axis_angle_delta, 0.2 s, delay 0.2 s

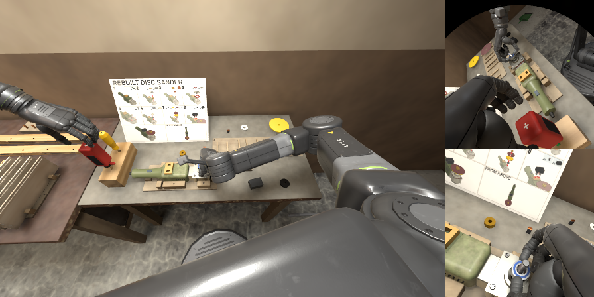R 390 -30 84, 8 33 -94, 96 -27 -1, 12, tips 17 27 106, 18 64 108, 6 44 67, -10 41 60, -22 40 54. L 494 319 251, 0 0 -100, 35 94 0, 62, tips 15 -8 124, 21 -85 125, 4 -86 125, -12 -86 122, -28 -88 109. Base. Head -17 53. Camera 66 -21 640, 56 -18 -81, -30 -95 0

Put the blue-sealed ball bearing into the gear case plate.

right position: 0.0 0.0 -1.7; rotation: 0.21 -0.98 -0.01 0.1; gripper: 0.9; thumb: 0.0 0.1 -0.1; index: 0.1 -0.4 -0.2; middle: 0.0 0.0 0.0; ring: 0.0 0.1 0.0; little: 0.0 0.0 0.0
left position: 0.0 0.0 0.0; gripper: 6.2; thumb: 0.0 0.0 0.0; index: 0.0 -0.1 0.0; middle: 0.0 0.0 0.0; ring: 0.0 0.0 0.0; little: 0.0 0.1 0.0
base: 0.0 0.0 0.0
